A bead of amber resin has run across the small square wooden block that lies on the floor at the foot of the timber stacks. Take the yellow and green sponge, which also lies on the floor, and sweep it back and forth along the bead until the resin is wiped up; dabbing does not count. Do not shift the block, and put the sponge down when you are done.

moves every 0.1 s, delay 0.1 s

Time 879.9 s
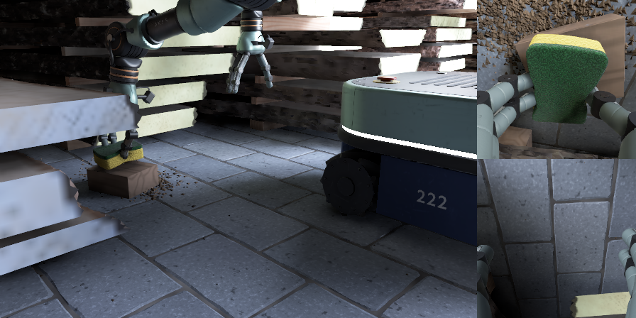C517 R506536549500600500426500433126t500425646i512574647m488574647e574449520 L430563477481598497569511429044t500534646i512473647m488473647e503478437

L511506510498500502500
L511505510498500502500
L511504509
L511502509499500501500
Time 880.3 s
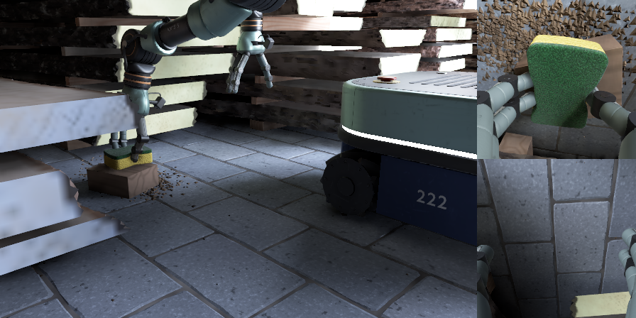C517 R506536549500600500426500433126t500425646i512574647m488574647e574449520 L434565481479598495569511428044t500534646i512473647m488473647e506479440

L510501507499500502500
L507500505499500501500
L503500501
L498500497
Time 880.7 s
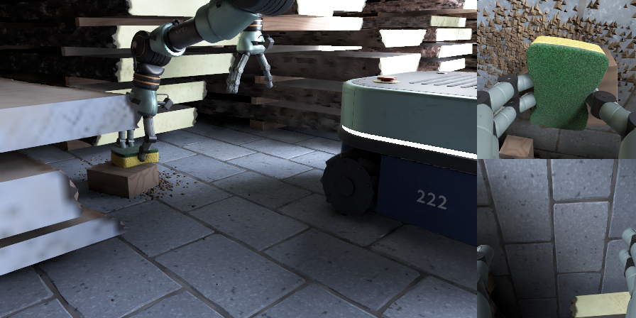C517 R506536549500600500426500433126t500425646i512574647m488574647e574449520 L436566483477597493569511428044t500534646i512473647m488473647e508480441

L492500490
L486499485
L482499481
L482499481
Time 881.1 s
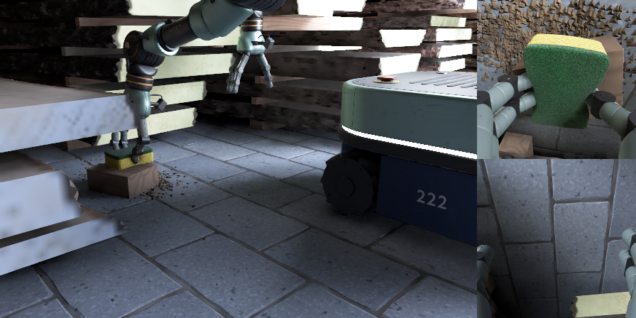C517 R507536549500600500426500433126t500425646i512574647m488574647e574449520 L431566478478597493569511428044t500534646i512473647m488473647e504477440

L484499483
L489499489e485477507
Le492485506
L503499501
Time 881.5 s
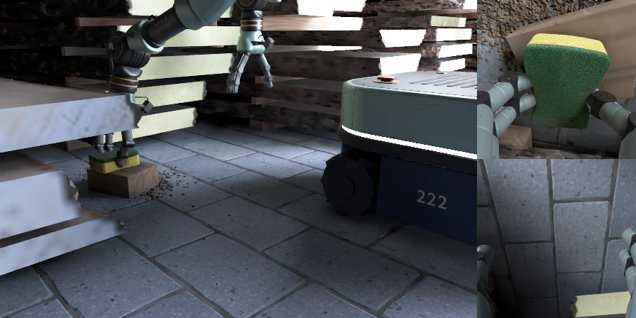C517 R506536549500600500426500433126t500425646i512574647m488574647e575450519 L426566474478597493569511428044t500534646i512473647m488473647e498469442

L510500507
L516499513
L520499517
L521499518
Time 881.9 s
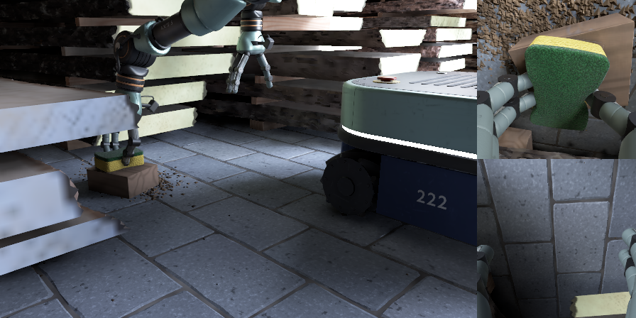C517 R506536549500600500426500433126t500425646i512574647m488574647e575450519 L431566478477597493569511428044t500534646i512473647m488473647e504476440

L519499516
L514500512
L509495504
L507485493
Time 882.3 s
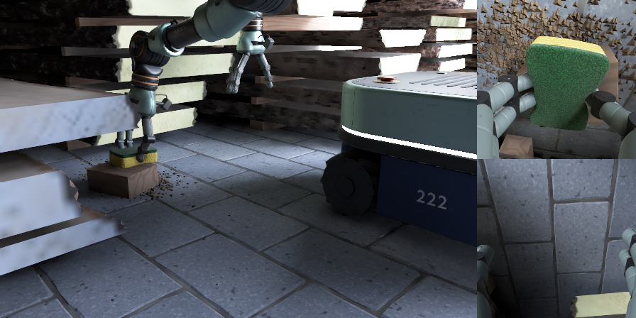C517 R507536549500600500426500433126t500425646i512574647m488574647e575450519 L436565483477597493569511428044t500534646i512473647m488473647e508481440

L506479480
L506477469
L507478461
L508482458
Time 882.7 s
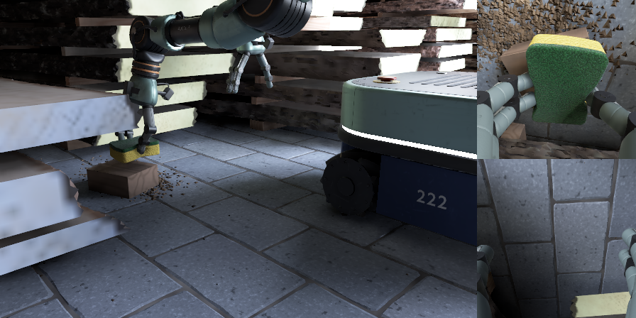C517 R506536549500600500426500433126t500425646i512574647m488574647e575450519 L439556470477597493569511428044t500534646i512473647m488473647e513491424

L507487461
L506491468
L504493477
Re499496501 L502496489
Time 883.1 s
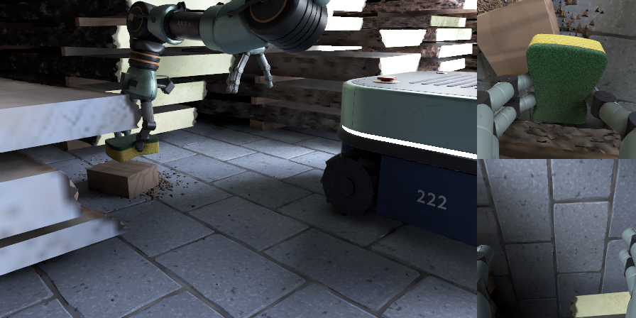C517 R507536549500600500426500433126t500425646i512574647m488574647e575450519 L442552456477597494569511428044t500534646i512473647m488473647e515493408

hold
hold
L500499500
hold
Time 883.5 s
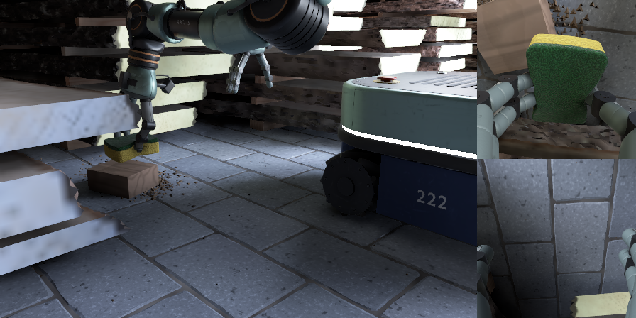C517 R506536549500600500426500433126t500425646i512574647m488574647e574449520 L442552455478597493569511428044t500534646i512473647m488473647e515493407

hold
L504499492
L510500481
L515506469
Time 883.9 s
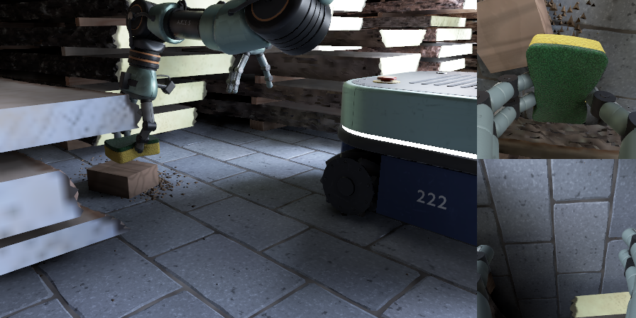C517 R507536549500600500426500433126t500425646i512574647m488574647e574449520 L444552451478597493569511428044t500534646i512473647m488473647e516494402

L519513461
L519524464
L515535472
L509539481
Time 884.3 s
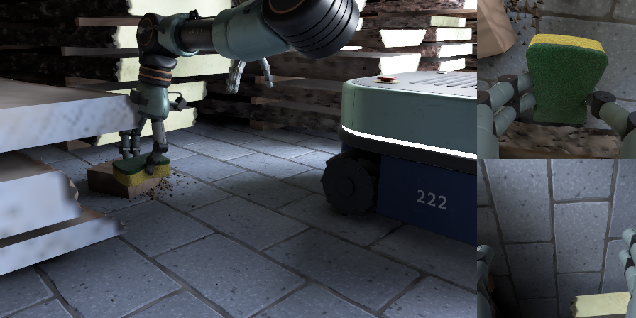C517 R507536549500600500426500433126t500425646i512574647m488574647e574449520 L451561438477597493569511428044t500534646i512473647m488473647e520493388

L505536490
L502529495
L501518499
L500509500t500498500i500500499m500501500
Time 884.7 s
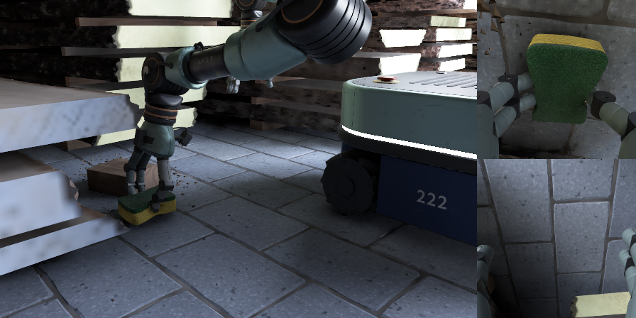C517 R507536549500600500426500433126t500425646i512574647m488574647e574449520 L453576433478597493569511428044t500534646i512473647m488473647e524495389

L500503501t500508501i500489501m500488501
Lt500517500i500478500m500478500
L500499500t500517499i500478499m500477499
Lt500515499i500483499
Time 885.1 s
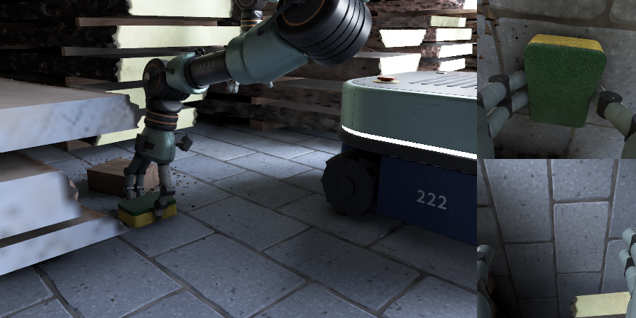C517 R507536549500600500426500433126t500425646i512574647m488574647e574449520 L453578434478597493569511428068t500545646i512459648m488460648e525496390

Lt500506499i500492499m500492499
hold
Lt500499500
hold
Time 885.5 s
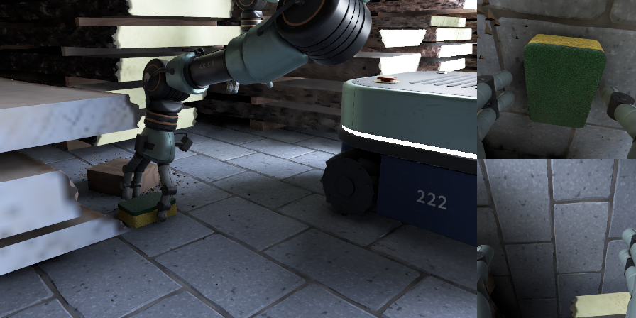C517 R507536549500600500426500433126t500425646i512574647m488574647e574449520 L453578434478597493569511428088t500554645i512448647m488448647e525496390

hold
hold
L502488500
L503476501
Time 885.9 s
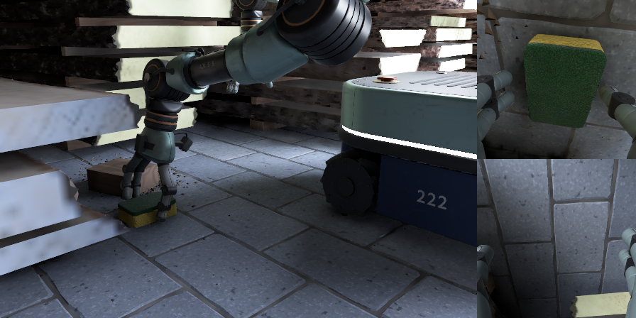C517 R507536549500600500426500433126t500425646i512574647m488574647e574449520 L453576434478597493569511428088t500553645i512448647m488448647e525496389

L503467501
L504464501
L503469501
L503477500
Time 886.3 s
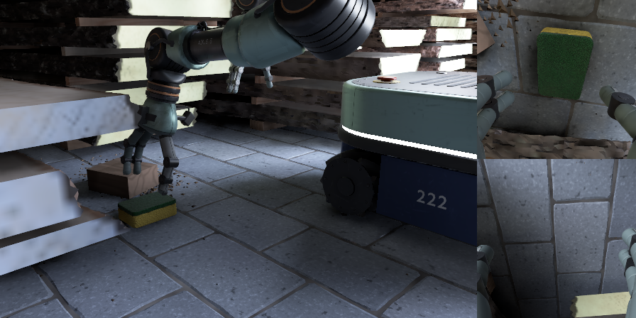C517 R507536549500600500426500433126t500425646i512574647m488574647e574449520 L454562434477597493569511428088t500553645i512448647m488448647e523493382

L501486500
hold
hold
hold
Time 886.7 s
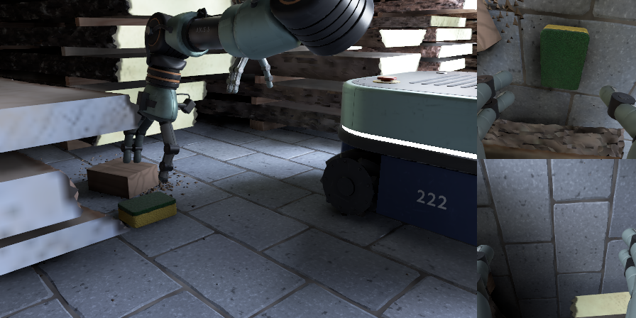C517 R507536549500600500426500433126t500425646i512574647m488574647e574449520 L455559434478597493569511428088t500553645i512448647m488448647e522492381

hold
hold
hold
hold
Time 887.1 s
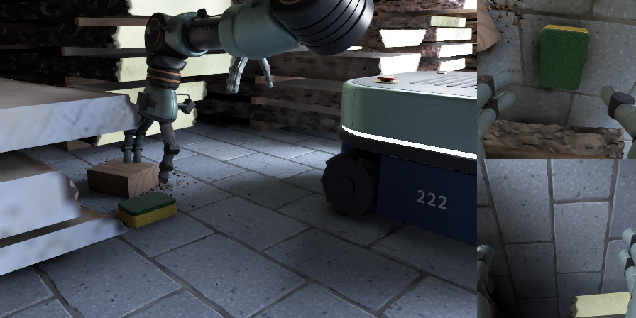C517 R507536549500600500426500433126t500425646i512574647m488574647e574449520 L455559434478597493569511428088t500553645i512448647m488448647e522492381

hold
hold
hold
hold
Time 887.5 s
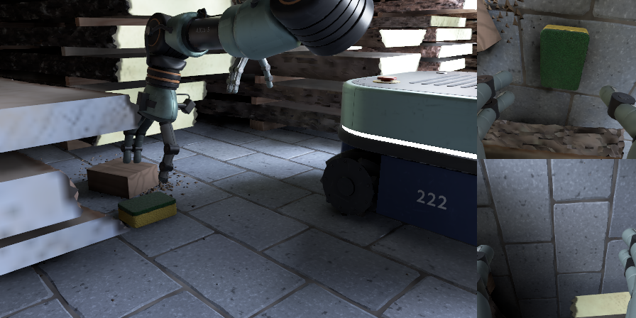C517 R507536549500600500426500433126t500425646i512574647m488574647e574449520 L455559434478597493569511428088t500553645i512448647m488448647e522492381

hold
hold
hold
hold
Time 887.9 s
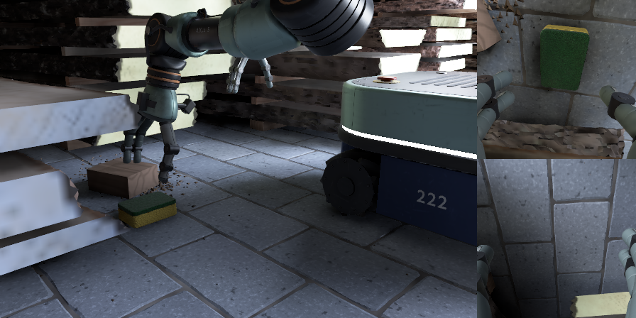C517 R507536549500600500426500433126t500425646i512574647m488574647e574449520 L455559434478597493569511428088t500553645i512448647m488448647e522492381

done
